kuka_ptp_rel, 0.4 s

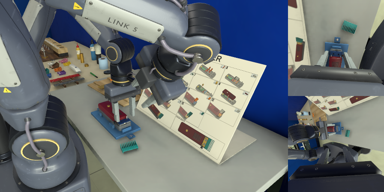R joints 15 -8 -15 112 20 89 -33, 283 -263 241, 0 71 -71, 0 -71 -71, 46. L joints -36 42 13 105 -29 52 159, 337 -69 69, 0 1 -100, -100 -1 0, 50. Torso joints 533. Base. Camera 17 -665 469, 50 74 -44, 82 -57 -3

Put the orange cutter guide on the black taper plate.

R: PTP_REL {A1 -0.01, A2 0.08, A3 0.02, A4 -0.11, A5 0.02, A6 0.04, A7 0.05}
L: PTP_REL {A1 10.06, A2 -7.97, A3 0.79, A4 3.38, A5 -0.25, A6 1.90, A7 -11.91}
L: GRIP(56.0)
